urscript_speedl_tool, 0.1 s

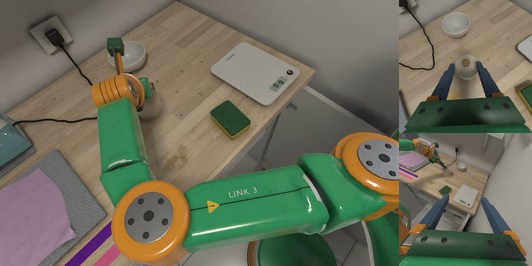R 349 167 329, -77 50 40, 40 -11 91, 80. L -191 416 372, -18 72 67, 97 1 25, 53. Camera 1434, -8 86 50, 100 9 0

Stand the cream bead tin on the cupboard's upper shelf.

speedl(in_tool([0.000, -0.007, -0.005, 0.00, 0.00, 0.00]), a=5) # right
rq_move(0) # right
speedl(in_tool([-0.133, -0.005, 0.006, -0.24, 0.28, 0.17]), a=5) # left
rq_move(0) # left
